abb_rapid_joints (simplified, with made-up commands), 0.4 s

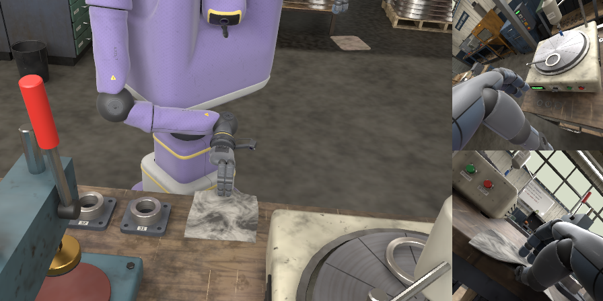R joints 14 16 -62 90 -57 -102 103, 410 -198 22, 46 -44 -77, 53 -55 64, 14, tips 17 25 105, 26 54 106, 7 54 106. L joints 100 -1 -62 85 55 -112 72, 476 -44 477, -1 0 -100, -100 0 1, 83, tips 17 11 104, 26 -92 107, 7 -92 107. Torso joints 451. Camera 1016 -769 718, -60 56 -57, 65 76 6
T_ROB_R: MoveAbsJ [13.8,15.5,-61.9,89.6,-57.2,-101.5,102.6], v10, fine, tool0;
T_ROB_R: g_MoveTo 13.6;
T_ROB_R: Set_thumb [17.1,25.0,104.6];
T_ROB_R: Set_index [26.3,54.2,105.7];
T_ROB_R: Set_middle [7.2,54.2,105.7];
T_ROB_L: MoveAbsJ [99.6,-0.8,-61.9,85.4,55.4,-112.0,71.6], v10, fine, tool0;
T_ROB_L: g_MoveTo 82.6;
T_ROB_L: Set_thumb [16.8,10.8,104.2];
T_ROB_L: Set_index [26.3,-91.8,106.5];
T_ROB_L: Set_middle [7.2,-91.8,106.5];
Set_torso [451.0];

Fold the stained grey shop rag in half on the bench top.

T_ROB_R: MoveAbsJ [13.5,14.9,-62.2,88.7,-57.6,-101.5,103.1], v20, fine, tool0;
T_ROB_R: g_MoveTo 3.8;
T_ROB_R: Set_thumb [17.2,29.4,105.8];
T_ROB_R: Set_index [26.3,46.9,107.0];
T_ROB_R: Set_middle [7.2,46.9,107.0];
